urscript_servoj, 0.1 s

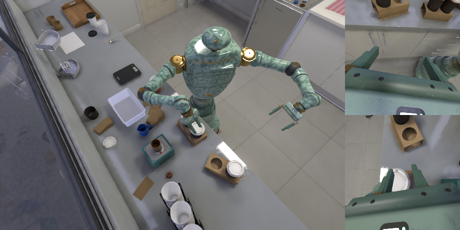R joints 86 54 -62 115 106 -87 41, 520 -171 211, 45 41 -79, 70 -71 2, 44. L joints 77 70 -60 86 -80 89 -88, 518 334 190, 22 -74 -64, -96 -28 -1, 110. Torso joints 328. Base. Camera 966 -315 1199, -49 0 -87, 9 99 -5
servoj([1.4942, 0.9365, -1.0869, 2.0158, 1.8526, -1.5270, 0.7135]) # right
rq_move(153) # right
servoj([1.3419, 1.2270, -1.0504, 1.5083, -1.3932, 1.5455, -1.5438]) # left
rq_move(0) # left
set_torso([0.328])
set_base([0.000, 0.000, 0.0000])

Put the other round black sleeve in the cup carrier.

servoj([1.4950, 0.9294, -1.0890, 2.0080, 1.8515, -1.5288, 0.7128]) # right
servoj([1.3433, 1.2205, -1.0528, 1.4951, -1.3953, 1.5524, -1.5524]) # left
set_base([-0.010, -0.008, 0.0181])
